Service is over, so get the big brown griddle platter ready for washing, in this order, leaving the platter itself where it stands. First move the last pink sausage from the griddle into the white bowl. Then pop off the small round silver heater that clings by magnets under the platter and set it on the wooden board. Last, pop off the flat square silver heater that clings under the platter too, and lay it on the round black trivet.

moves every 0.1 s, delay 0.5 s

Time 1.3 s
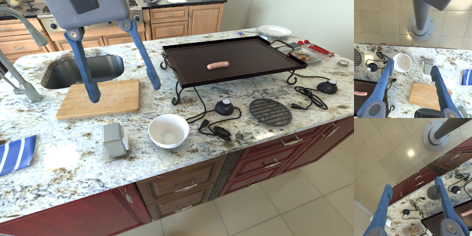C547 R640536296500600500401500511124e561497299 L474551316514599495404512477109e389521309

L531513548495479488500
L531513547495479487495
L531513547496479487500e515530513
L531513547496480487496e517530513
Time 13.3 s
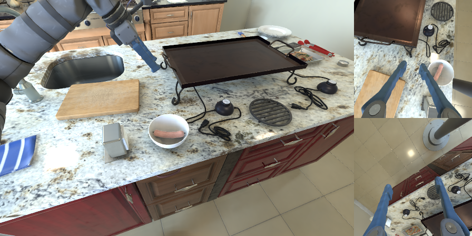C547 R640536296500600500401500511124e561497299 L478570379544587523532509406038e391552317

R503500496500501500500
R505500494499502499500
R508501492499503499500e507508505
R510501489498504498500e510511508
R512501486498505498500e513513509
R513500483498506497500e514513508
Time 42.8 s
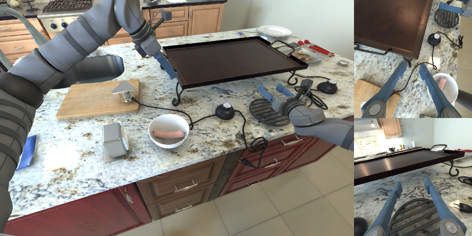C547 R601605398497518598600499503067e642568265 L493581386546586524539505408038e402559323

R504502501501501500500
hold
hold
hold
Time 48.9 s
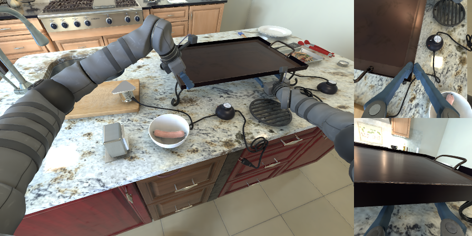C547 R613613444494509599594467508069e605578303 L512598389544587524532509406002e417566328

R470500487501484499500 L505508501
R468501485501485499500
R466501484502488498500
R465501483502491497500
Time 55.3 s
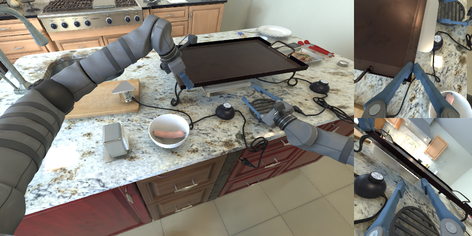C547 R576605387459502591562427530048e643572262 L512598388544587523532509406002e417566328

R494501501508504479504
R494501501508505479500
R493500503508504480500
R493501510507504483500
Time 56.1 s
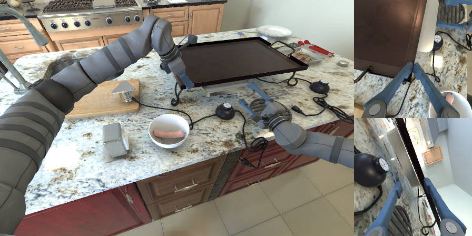C547 R572605387469502595520402508066e641570268 L512598388544587523532509406002e417566328

R494501525
R496500518500500500500
hold
hold
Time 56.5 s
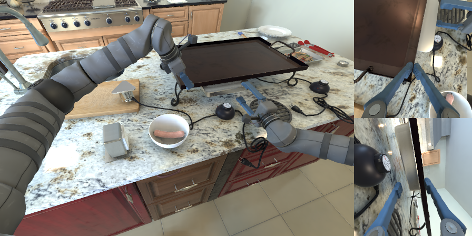C547 R569605392473500596501400500066e637569274 L512598388544587523532509406002e418566328

R500500501500500500460
R500501500500500500460
R501501500500500500460
R501501500
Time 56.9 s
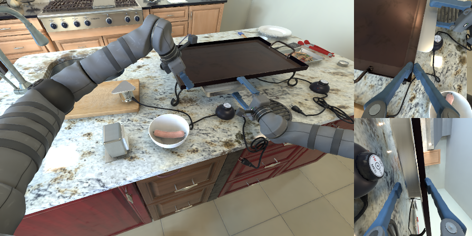C547 R566605400473500596500400500069e633570280 L512598388544587523532509406002e418566328

R501500500500500500460
R501500500500500500490
R501500500500500500490
R501500500500500500490
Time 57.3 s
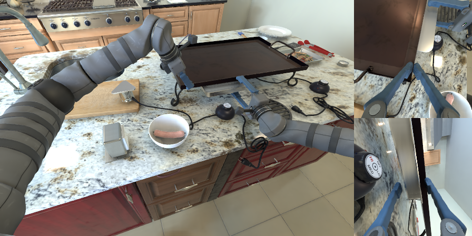C547 R566605401473500596500400499069e633570281 L511598388544587523532509406002e418566328

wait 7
R502500500
hold
hold
R502504500
R502508500
R501512500
R502515500
R502516500
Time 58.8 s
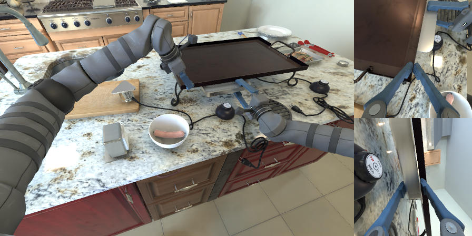C547 R566605401473500596500400500039e633570280 L512598388544587523532509406002e418566328

R501512500
hold
hold
hold
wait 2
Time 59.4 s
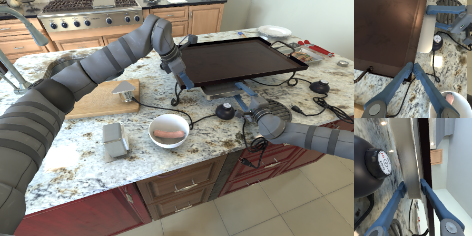C547 R567610401473502596498400502039e632572281 L512598388544587523532509406002e418566328

R499497500
R499496500
hold
R499496501
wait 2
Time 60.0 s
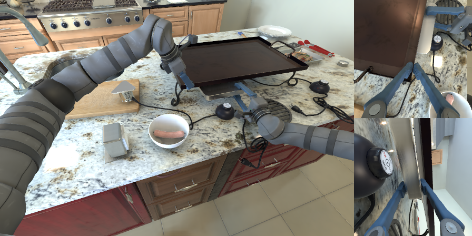C547 R566610401473502596498400501039e632572281 L512598388544587523532509406002e418566328

R500498500
L504500501500499499532
R508498501
R520498504
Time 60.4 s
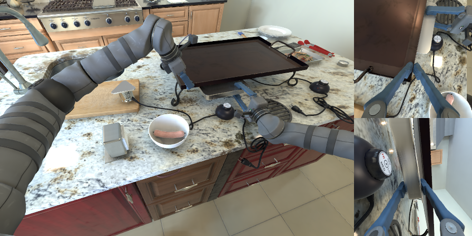C547 R566609401473502596498400501039e632571281 L512598388544587523532509406002e418566328

R537497508
R549495511
R558494513e510496487 L499500500500500500500
R562495512e509496488 L500499500
R563495505e510496485 L499492500
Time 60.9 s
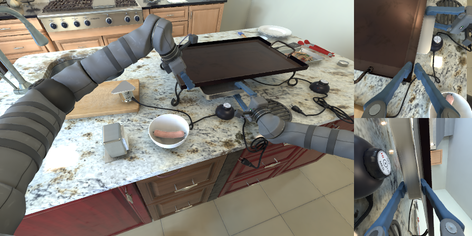C547 R567609401473501596498400501039e632571281 L513598389544587523532509406018e418566328

R563495496e512496480 L498481499
R558495481502502502500e517495471 L495467497
R551495467503502502500e519494463 L490456495
R541496455 L481450493
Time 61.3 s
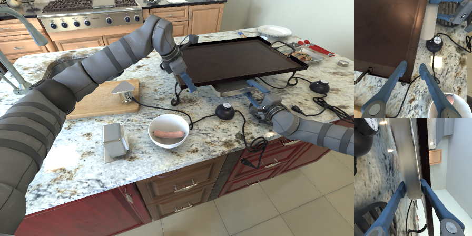C547 R580608404472501596498400501039e635570277 L513598389544587523533509406038e418566328

R535496448503501502500 L472448490
R530497444503501502500 L463450488
R528498443 L457452486
R524499446 L454455485
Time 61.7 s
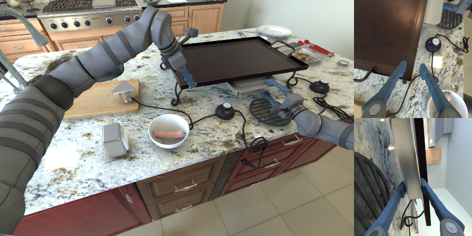C546 R604607405473501596498400501039e639567272 L513591391545587523531509405038e418563332

R520501450501501502500 L453456484
R516501456500501502500 L458461486
R512502461499501502500 L465468489
R508501472 L477479492
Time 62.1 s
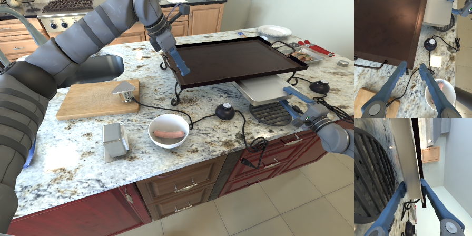C547 R615606386472499596499400499039e646565255 L502575385544586524533509406038e412554327

hold
R500499495
L499499500
hold
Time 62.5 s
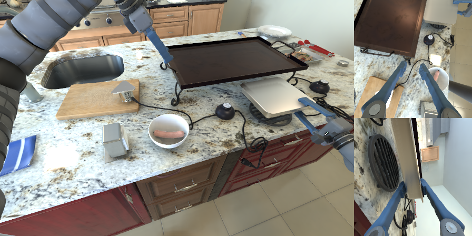C547 R622607370473500596498400500039e650562239 L488561380545586524533509406038e401546322

hold
R500505500499500501500
R500512500496500500500
R500517501492500499500
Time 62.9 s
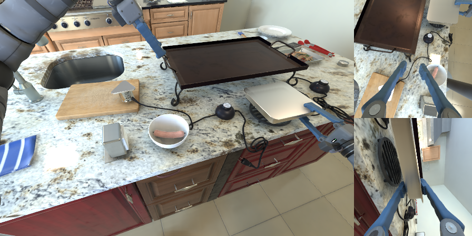C547 R623608364473502596499400501039e651561233 L483557379544587523532509406038e397543320

R500517502490501499520
R499514503486501498500
R499514504482501497526
R498514505477500495500
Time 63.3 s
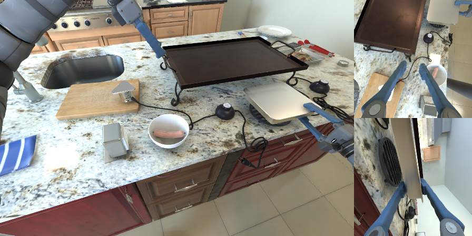C547 R623609364473503596498400502039e651561233 L483557379544587523532509406038e397543320

R498511506476500494527
R498504505479500494500
R499503503483500496500
hold
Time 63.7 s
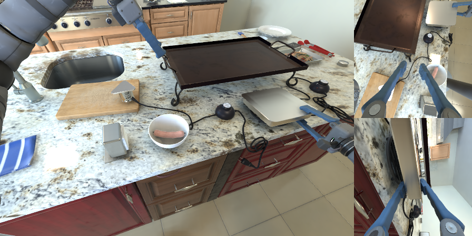C547 R623614365474516595495401515040e651560233 L483557379544587523532509406038e397543320

R500500501495500499500
hold
hold
hold
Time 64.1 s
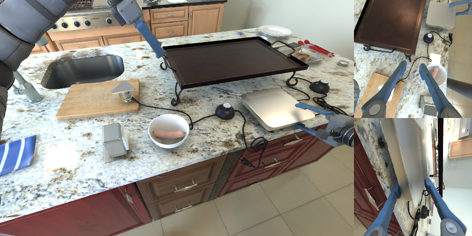C547 R622617367475538589490408537068e651558233 L483557379544587523532509406038e397543320

R502499492
R504499483
R506499475
R507499471
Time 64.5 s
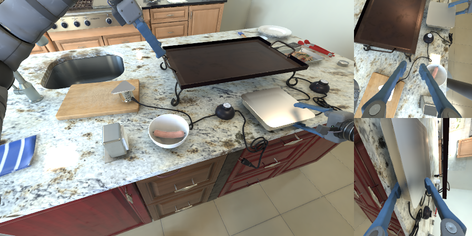C547 R622618367476547585487411545068e651558235 L483557379544587523532509406038e397543320

R507499471
R507497472
R509483478
R511467486
R514451493
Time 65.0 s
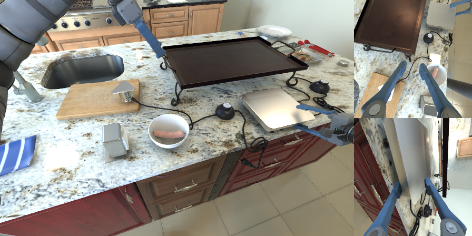C547 R624617363476546585487411545068e652557231 L483557379544587523532509406038e397543320

R515444496
R514448498
R511458498
R507474499
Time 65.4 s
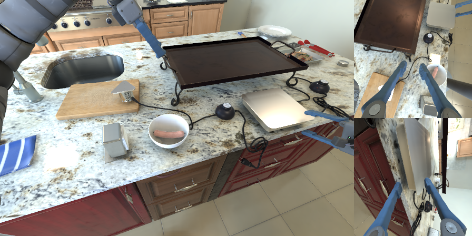C547 R626616354477547585487412545068e652556221 L483557379544587523532509406038e397543320

hold
hold
hold
hold
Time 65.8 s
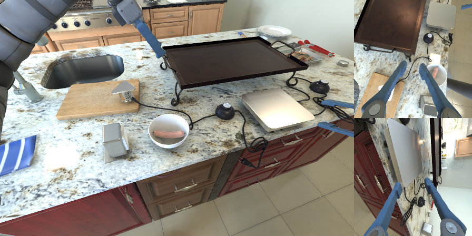C547 R631599352476547585487412545068e651554214 L483557379544587523532509406038e397543320

hold
hold
R500502501
R500503501
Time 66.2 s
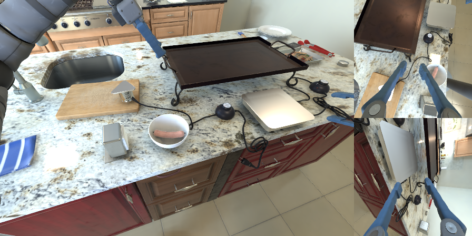C547 R633592352476547585487412545068e651554213 L483557379544587523532509406038e397543320

hold
hold
hold
hold
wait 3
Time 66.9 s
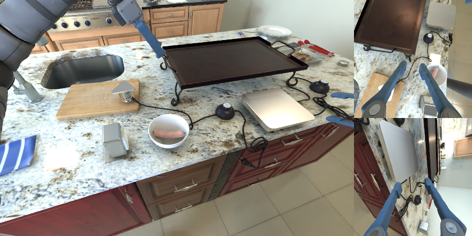C547 R633593352476547585487412545068e651554214 L483557379544587523532509406038e397543320

hold
hold
hold
hold
